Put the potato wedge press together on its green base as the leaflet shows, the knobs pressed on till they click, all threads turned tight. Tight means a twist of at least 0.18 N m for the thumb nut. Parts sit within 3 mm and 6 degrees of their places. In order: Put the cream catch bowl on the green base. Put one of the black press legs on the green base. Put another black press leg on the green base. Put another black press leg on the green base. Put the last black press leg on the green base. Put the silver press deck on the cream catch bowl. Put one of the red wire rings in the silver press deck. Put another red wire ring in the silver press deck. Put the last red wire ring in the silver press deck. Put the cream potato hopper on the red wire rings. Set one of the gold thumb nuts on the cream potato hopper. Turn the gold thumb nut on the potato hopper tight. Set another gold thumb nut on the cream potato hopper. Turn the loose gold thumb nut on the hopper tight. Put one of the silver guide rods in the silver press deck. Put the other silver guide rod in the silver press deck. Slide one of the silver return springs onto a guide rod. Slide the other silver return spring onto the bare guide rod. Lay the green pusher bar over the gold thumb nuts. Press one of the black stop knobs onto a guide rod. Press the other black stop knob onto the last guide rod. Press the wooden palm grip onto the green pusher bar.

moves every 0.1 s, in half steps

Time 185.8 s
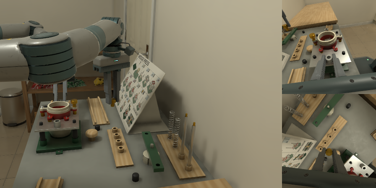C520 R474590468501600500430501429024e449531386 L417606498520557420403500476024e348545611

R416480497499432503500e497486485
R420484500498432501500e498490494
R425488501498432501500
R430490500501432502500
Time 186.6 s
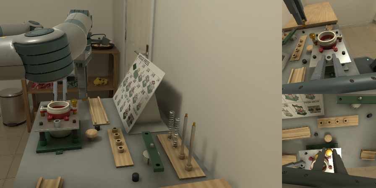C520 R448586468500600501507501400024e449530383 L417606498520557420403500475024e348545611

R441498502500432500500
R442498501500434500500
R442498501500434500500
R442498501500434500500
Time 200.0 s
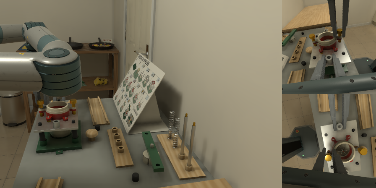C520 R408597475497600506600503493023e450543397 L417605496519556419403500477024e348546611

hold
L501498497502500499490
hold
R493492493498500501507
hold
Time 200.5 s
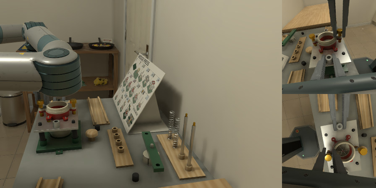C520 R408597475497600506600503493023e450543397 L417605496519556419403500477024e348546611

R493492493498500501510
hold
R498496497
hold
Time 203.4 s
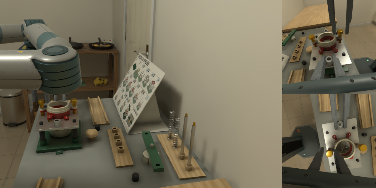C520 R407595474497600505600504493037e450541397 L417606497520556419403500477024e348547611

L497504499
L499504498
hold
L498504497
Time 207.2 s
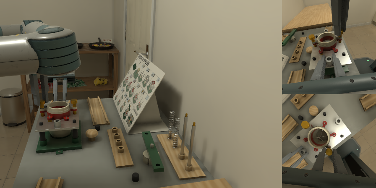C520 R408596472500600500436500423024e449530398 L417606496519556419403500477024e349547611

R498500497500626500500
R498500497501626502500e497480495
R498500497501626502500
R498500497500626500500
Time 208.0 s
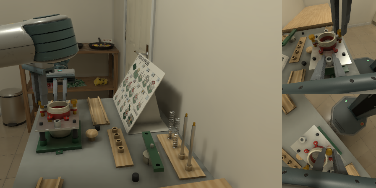C520 R408596472500600500423500564024e448522397 L417606496519556419403500477024e349547611

R498500497501626502500
R496500498499626503500
R496500498499626503500
R496500498500626500500e494474502
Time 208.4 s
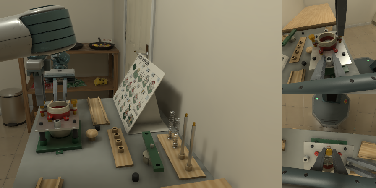C520 R408596472500600500492500600024e447518397 L417606496519556419403500477024e349547611

R496500498500618500510
R496500498500582500500
R499498498500536500500
R501498497500468500500
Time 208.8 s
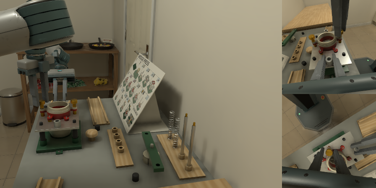C520 R407596472500600500544500590034e446514397 L417606496519556419403500477024e349547611

R501498497500414500500
R499498498500380500500
R499498498500370500500e508526497
R499498498500368500500
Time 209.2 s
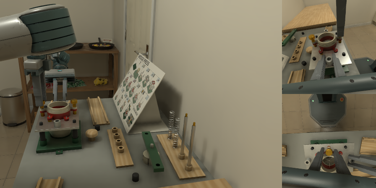C520 R408596472500600500484500599034e447518397 L417606496519556419403500477024e349547611

R499500498500368500500
R499498498502368499500
R498500497502368499500
R498498497502368499500e505524497
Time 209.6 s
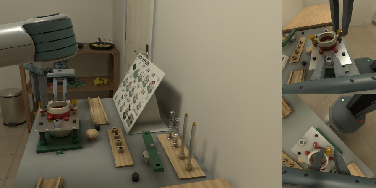C520 R408596472500600500416500555034e448523397 L417606496520556419403500477024e349547611

R499500498500368500500
R499498498500370500500
R499498498500370500500
R498500497500368500500e502522503
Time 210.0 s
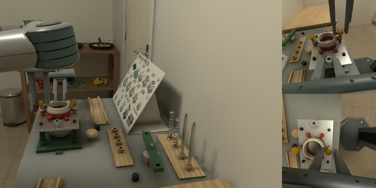C520 R408596472500600500401500487034e449527397 L417606496520556419403500477024e349547611

R499500498500368500500
R499498498500368500500
R499498498500368500500
R498500497502368499500
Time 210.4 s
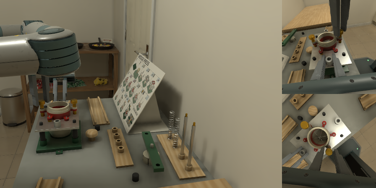C520 R408596472500600500451499413034e449531398 L417606496520556419403500477024e349547611

R499500498502368499500e501518502
R499500496502368499500
R499498498499368498500
R499498498499368498500
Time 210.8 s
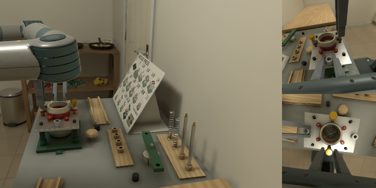C520 R408596472500600500531500405034e449535398 L417606496520556419403500477024e349547611

R499498498499368498500
R499500498500368500500
R499498496500368500500e502518496
R498498497500368500500
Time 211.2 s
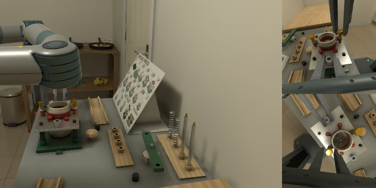C520 R408596472500600500591500459034e450539399 L417606496520556419403500477024e349547611

R498498497500376500500
R499500498500414500500
hold
R499500498502488499500
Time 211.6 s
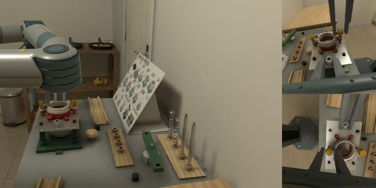C520 R408596472500600500599500515034e450541399 L417606496520556419403501477024e349547611

hold
hold
R499498498500500500493
R501498497500500500489
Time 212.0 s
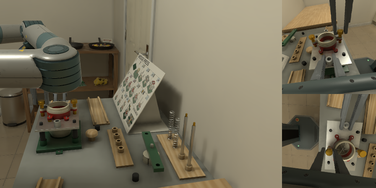C520 R408596472500600500599500516027e450541399 L417606496520556419403501477024e349547611

hold
R498498497500508500494
R498498497500546500500
R498498497500590500500e499484498
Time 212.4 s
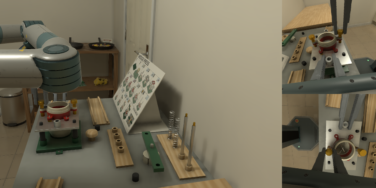C520 R408596472500600500600500508025e450541399 L417606496520556419403501477024e349547611

R498498497500620500500
R498498497500628500500
R498498497498630501500
R498498497498632501500
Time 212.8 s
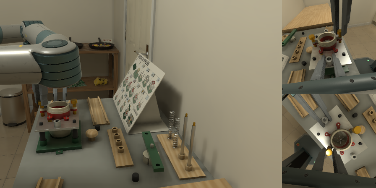C520 R408596472500600500577500436025e450537399 L417606496520556419403501477024e348547611

R498498497500632500500e499478496
R498498497500632500500
R498498497500632500500
R498498497501632502500
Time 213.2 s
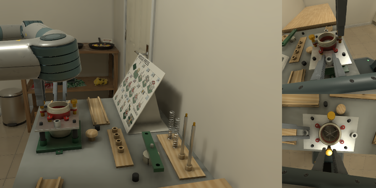C520 R408596472500600500516500401025e449534398 L417606496520556419403501477024e348547611

R498498497501632502500e498484494
R498498497501632502500
R498498497500632500500
R499498498500632500500e498478497
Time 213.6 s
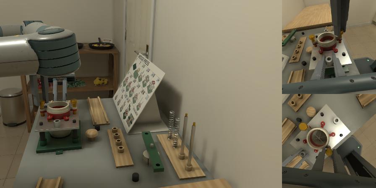C520 R408596472500600500438500421025e449530397 L417606496520556419403501477024e349547611

R499498498500630500500
R499498498500630500500
R499498498500632500500
R499498498500632500500e496474498
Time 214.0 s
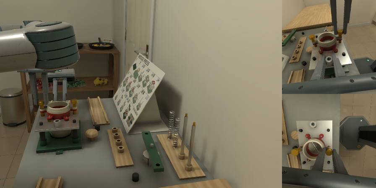C520 R408596472500600500400500491025e448526397 L417606496520556419403500477024e348547611

R499498498501632502500
R499498498501632502500
R499498498501632502500
R499498498500632500500e494474502
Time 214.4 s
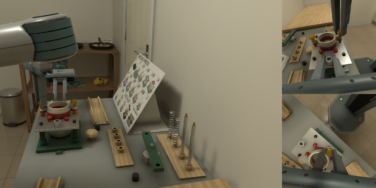C520 R408596472500600500433500575025e448522397 L417606496520556419403501477024e348547611

R499498498500632500500
R499498498500632500500
R499498498500632500500
R499498498500624500510
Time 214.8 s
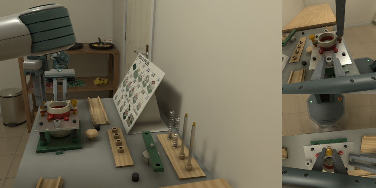C520 R408596472500600500499500600025e447517397 L417606496520556419403501477024e348547611

R499498498500586500500e496482501
R499498498500538500500
R498498497500470500500
R498500497500414500500
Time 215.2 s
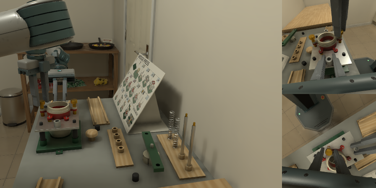C520 R408596472500600500539500592035e446515397 L417606496520556419403501477024e349547611

R498500497500380500500
R499500498500370500500e508526497
R499498498500368500500
R499498498502368499500
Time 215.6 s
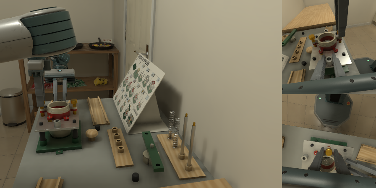C520 R408596472500600500464500593035e447520397 L417606496520556419403501477024e348547611

R498498497502368499500
R498500497502368499500
R501498497500368500500
R499500498500368500500e504522499
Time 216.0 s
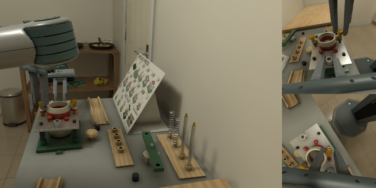C520 R408596472500600500411500546035e448525397 L417606496520556419403501477024e348547611

R499498498500368500500
R499498498502368499500
R498500497500368500500
R498500497500368500500
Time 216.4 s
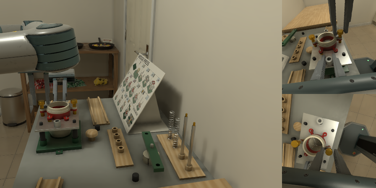C520 R408596472500600500410500457035e449529397 L417606496520556419403501477024e348547611

R499498498500368500500e502520503
R499498498502368499500
R499498498502368499500
R498500497502368499500
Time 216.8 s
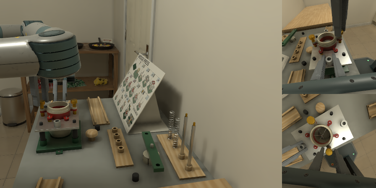C520 R408596472500600500471500404035e449532398 L417606496520556419403501477024e349547611

R501500497499368498500
R499498498499368498500e502518503
R499498498499368498500
R498500497500368500500
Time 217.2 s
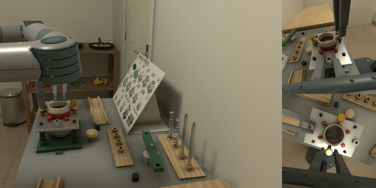C520 R408596472500600500550500414035e449536398 L417606496520556419403501477024e348547611

R498500497500368500500
R499498498500370500500e502514499
R499498498500370500500
R499498498502376499500
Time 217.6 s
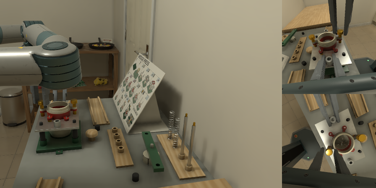C520 R408596472500600500597500478035e450539399 L417606496520556419403501477024e348547611

R499500498502414499500
R501500497502456499500
hold
hold
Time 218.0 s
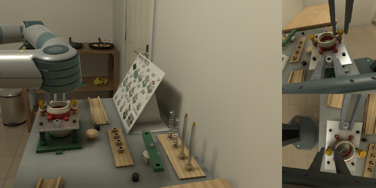C520 R408596472500600500599500516035e450541399 L417606496520556419403501477024e348547611

R498498497
R498498497499502498493
hold
hold
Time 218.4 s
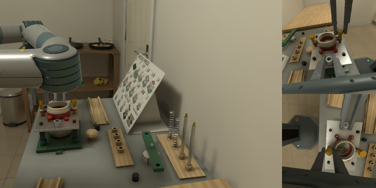C520 R408596471501600500599499516028e450541399 L417606496520556419403501477024e348547611

hold
R499498498500500500496
hold
R497498499500506500494
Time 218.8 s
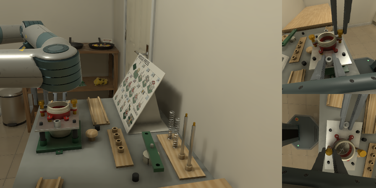C520 R408596471501600500599499516025e450541399 L417606496520556419403501477024e348547611

R499498498500546500500
R499498498501590502500
R499498498501620502500e500486493
R499498498501628502500
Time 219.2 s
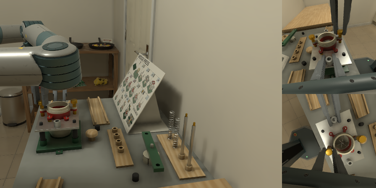C520 R408596471500600500593499462024e450539399 L417606496520556419403501477024e348547611

R499498498501630502500
R499498498501632502500e498480494
R499498498501632502500
R499498498500632500500
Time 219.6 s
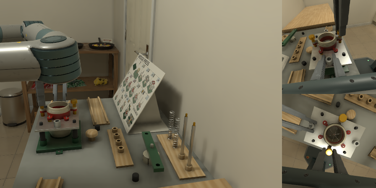C520 R408596472500600499536500407024e449535398 L417606496520556419403501477024e348547611

R499498498500632500500
R499498498500632500500
R499498498500632500500e500482493
R498498497500632500500
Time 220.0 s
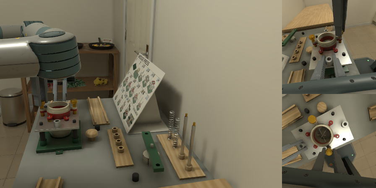C520 R408596472500600500465500406024e449532398 L417606496520556419403501477024e348547611

R498498497500632500500
R498498497500632500500e498478494
R498498497500632500500
R498498497500632500500
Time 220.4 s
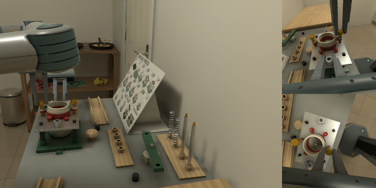C520 R408596472500600500407500462024e449528397 L417606496520556419403501477024e348547611

R498498497500632500500
R498498497500632500500e496476498
R498498497500632500500
R498498497500632500500
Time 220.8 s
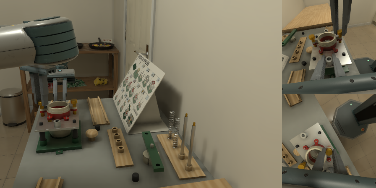C520 R408596472500600500409500542024e448524397 L417606496520556419403500477024e348547611

R498498497501632502500
R498498497501632502500e493472500
R496498498501632502500
R496498498500632500500
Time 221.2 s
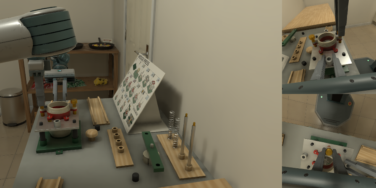C520 R408596472501600500480500598024e447519397 L417606496520556419403501477024e348547611

R496498498500632500500
R496498498501624502510
R496498498501586502500
R499498498500536500500
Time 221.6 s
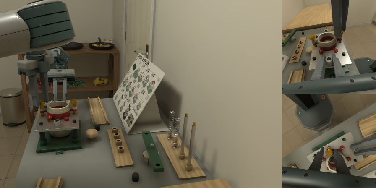C520 R408596472501600500544500590034e446515397 L417606496520556419403501477024e348547611

R499498498500468500500
R499500498500414500500
R499500498500382500500e506524498
R501498497500370500500
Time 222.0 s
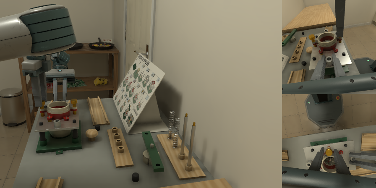C520 R408596472500600500495500600034e447518397 L417606496520556419403500477024e348547611

R499498498500368500500
R498498497500368500500
R498500497502368499500
R499500498502368499500e504524499
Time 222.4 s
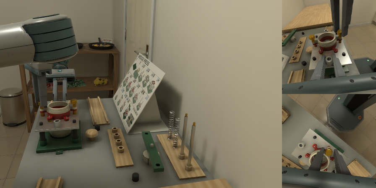C520 R408596471500600500423500564034e448523397 L417606496520556419403500477024e348547611

R499498498502368499500
R499498498500368500500
R498500497500368500500
R499500498500368500500
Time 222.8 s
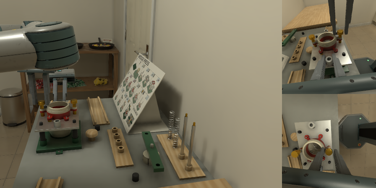C520 R408596472499600500401499487034e449527397 L417606496520556419403500477024e349547611

R498500497500368500500e503520501
R499498498502368499500
R499498498502368499500
R499498498500368500500
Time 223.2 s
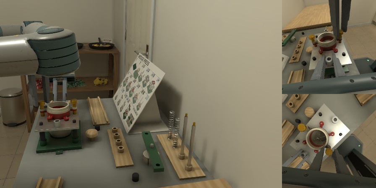C520 R408596472499600500443500418034e449531397 L417606496520556419403500477024e349547611

R499498496499370498500
R499498498499370498500
R498500497500368500500e501518504
R499500498500368500500
